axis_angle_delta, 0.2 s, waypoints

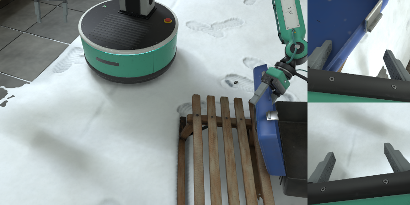R 482 -83 526, 54 22 -81, 42 -91 3, 90. L 524 751 422, 72 -29 -63, 46 -48 74, 96. Camera 1179 626 1076, -61 -24 -75, -37 93 1

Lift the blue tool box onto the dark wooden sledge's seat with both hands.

right position: 0.0 0.0 0.0; rotation: 0.97 0.14 -0.18 0.1
left position: 0.0 -0.3 0.3; rotation: -0.16 0.61 0.78 1.2; gripper: 9.4
